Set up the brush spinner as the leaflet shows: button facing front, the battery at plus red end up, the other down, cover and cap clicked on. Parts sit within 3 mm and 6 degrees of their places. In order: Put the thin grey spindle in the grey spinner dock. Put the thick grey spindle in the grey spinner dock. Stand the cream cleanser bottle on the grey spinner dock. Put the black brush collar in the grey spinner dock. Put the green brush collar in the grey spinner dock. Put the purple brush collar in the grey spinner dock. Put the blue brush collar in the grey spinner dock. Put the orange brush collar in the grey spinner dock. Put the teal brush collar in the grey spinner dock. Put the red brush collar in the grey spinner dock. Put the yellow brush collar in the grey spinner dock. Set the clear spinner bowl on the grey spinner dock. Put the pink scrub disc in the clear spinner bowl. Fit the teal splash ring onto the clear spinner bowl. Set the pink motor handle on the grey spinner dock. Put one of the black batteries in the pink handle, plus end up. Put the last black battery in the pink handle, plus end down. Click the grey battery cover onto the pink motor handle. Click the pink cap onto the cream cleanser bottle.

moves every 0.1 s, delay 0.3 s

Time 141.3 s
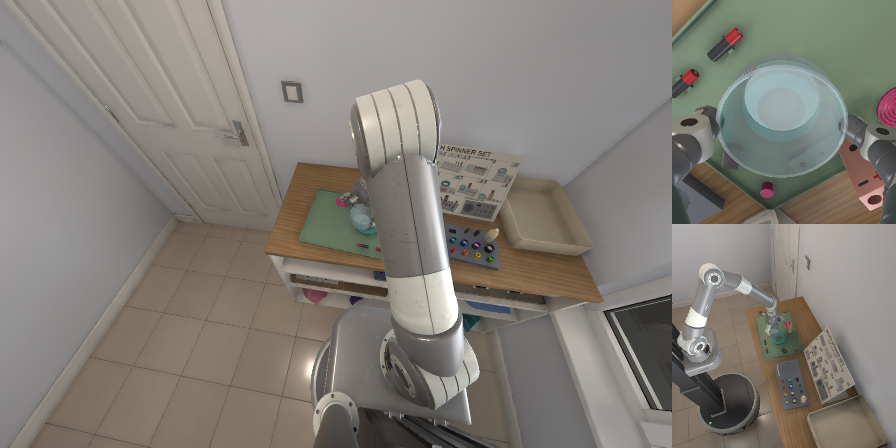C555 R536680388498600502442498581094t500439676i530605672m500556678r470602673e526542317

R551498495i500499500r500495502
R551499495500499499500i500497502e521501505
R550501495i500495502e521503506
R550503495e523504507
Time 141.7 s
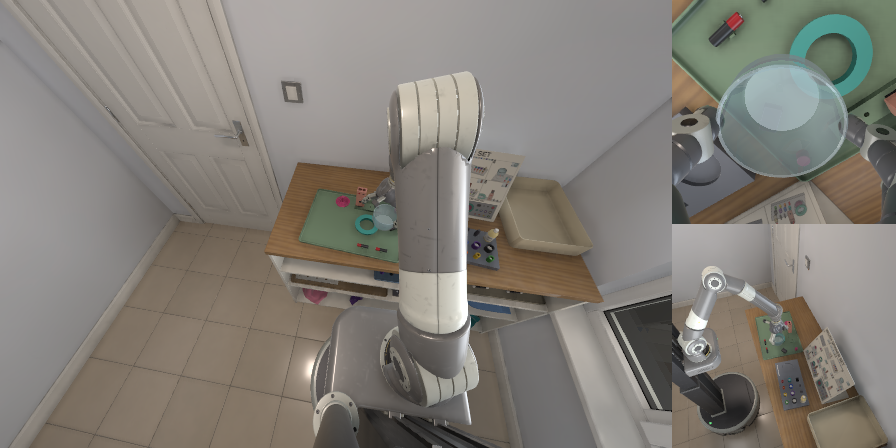C555 R558678385498600502442498581094t500439676i530602673m500556678r470597675e537540318

R551506494500500500500e525506508
R550508494i500497501m500484499e525508509
R547511495e525511510
R542514495e524512510
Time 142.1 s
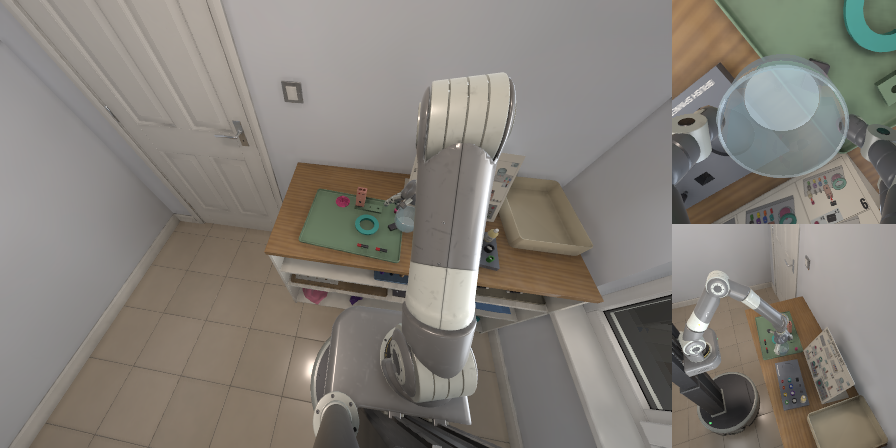C555 R581680383499600501441498581094t500439676i530597675m500557678r470595676e548542321

R533517497e520513510
R523518498e516512510
R511516499e510510508
R503513499e504507505
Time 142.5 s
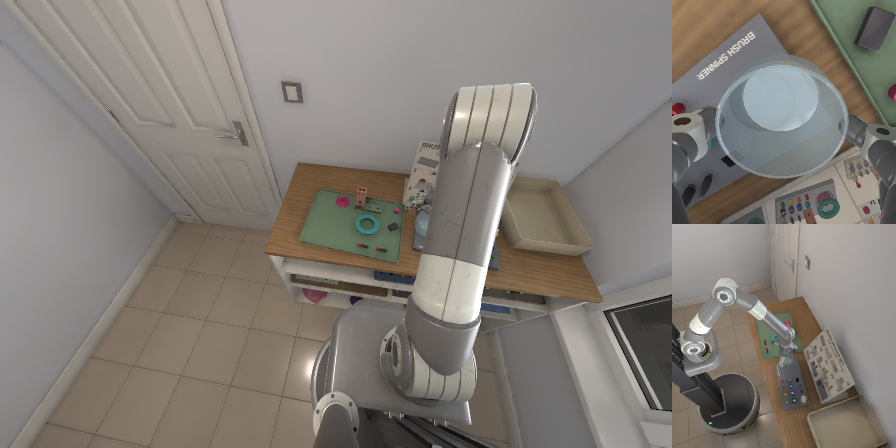C555 R601685381498600501441498581094t500439676i530595676m500556678r470595676e558548326

Re501503503
R500501500
R500500500501499500500
hold
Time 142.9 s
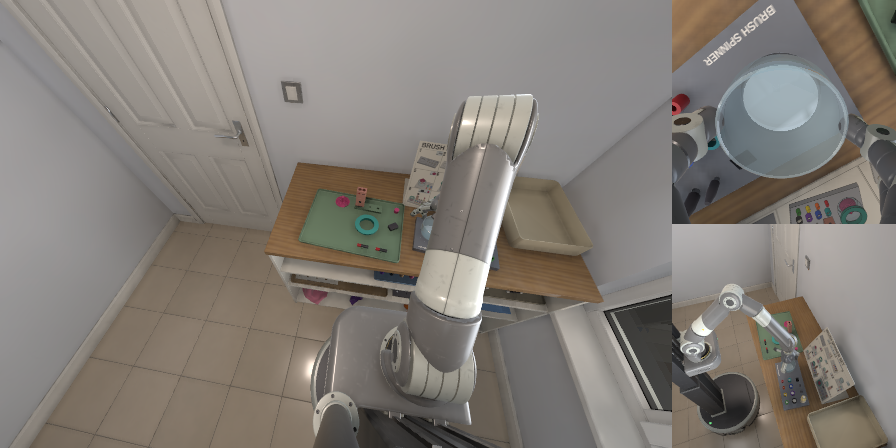C555 R606692381498600501441498581094t500439676i530595676m500556678r470595676e561551329

hold
hold
R499501499
R499503498501500500500
